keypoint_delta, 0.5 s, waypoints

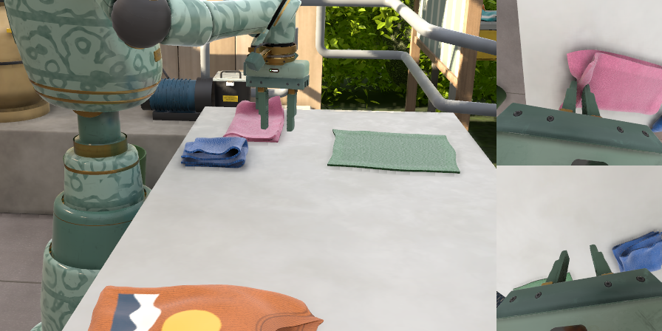R 57 344 1238, 1 100 -1, -95 1 31, 41. L 32 434 1751, -2 99 -13, -11 -13 -99, 11. Base. Camera 1269, 0 33 94, 100 0 0

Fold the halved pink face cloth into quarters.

R500500500 L498451461500503518499499507 B500500500
